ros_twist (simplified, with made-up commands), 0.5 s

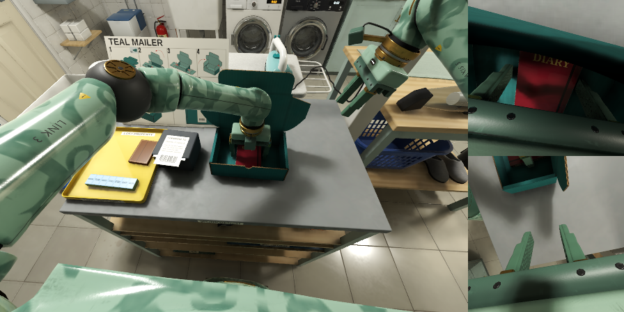R 546 -228 225, 0 26 -96, 100 2 1, 41. L 521 2 21, 1 1 -100, 2 -100 0, 97. Base. Head 6 53. Camera 132 8 526, 59 7 -80, 11 -99 0

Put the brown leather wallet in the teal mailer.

right_twist: {linear: {x: 0.000, y: 0.000, z: 0.000}, angular: {x: 0.00, y: 0.00, z: 0.00}}
right_gripper: {position: 0.041}
left_twist: {linear: {x: -0.031, y: 0.087, z: 0.172}, angular: {x: 0.00, y: 0.00, z: 0.00}}
left_gripper: {position: 0.097}
cmd_vel: {linear: {x: 0.000, y: 0.000}, angular: {z: 0.000}}
head: {pan: 0.00, tilt: 0.00}
